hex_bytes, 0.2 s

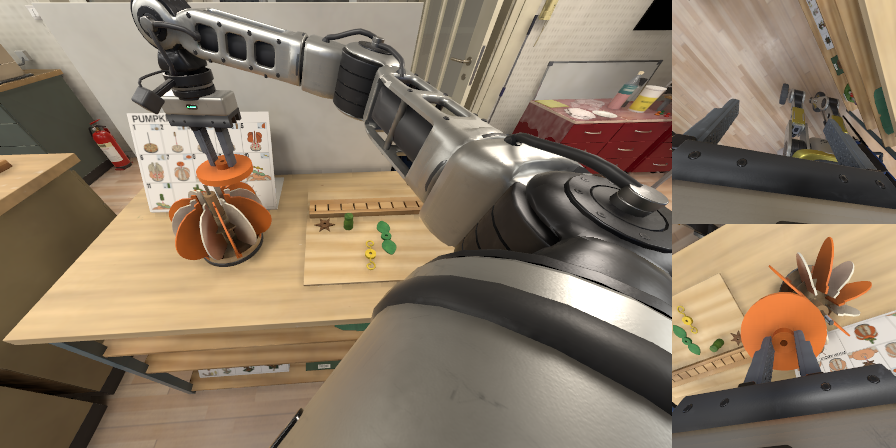R -233 231 417, 0 100 -1, -100 0 9, 27. L -345 203 -106, 0 100 0, 67 0 74, 110. Base. Head -48 45. Camera 505, 0 71 71, 100 0 0

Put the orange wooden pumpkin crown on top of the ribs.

7DC9F37847EF7E783FFFF800800800800800800000800800800800800
